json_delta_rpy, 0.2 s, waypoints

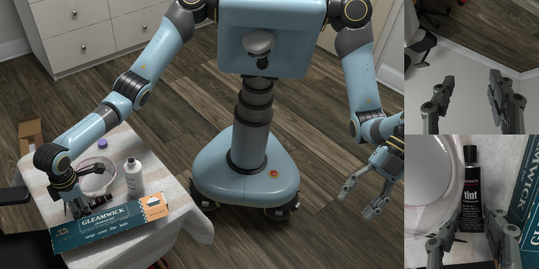R 626 -479 669, -3 7 -100, 76 66 2, 34. L 648 214 877, 51 -47 -72, 43 87 -26, 50. Camera 1141 -66 1553, -70 -9 -71, -14 99 1

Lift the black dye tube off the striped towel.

{"right": {"position": {"x": 10.0, "y": 1.5, "z": 30.0}, "rotation": {"roll": 0.1, "pitch": 0.1, "yaw": 0.3}, "grip": 0.25}, "left": {"position": {"x": 2.1, "y": -14.8, "z": -5.0}, "rotation": {"roll": 2.5, "pitch": -6.4, "yaw": -4.9}}}
